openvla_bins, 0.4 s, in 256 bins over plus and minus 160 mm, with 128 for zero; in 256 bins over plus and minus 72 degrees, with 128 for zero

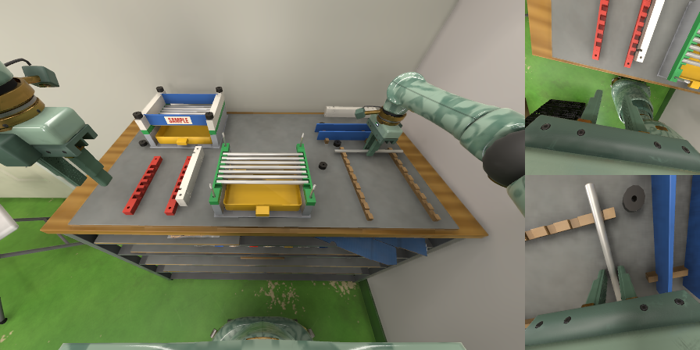R 381 -89 625, 0 64 77, 1 -77 64, 21. L -300 5 304, 0 63 77, 100 0 0, 36. Base. Head 0 50. Camera 456, 0 -64 -77

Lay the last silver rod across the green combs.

128 128 128 128 128 128 18 128 128 128 128 128 128 83 128 128 128 128 128
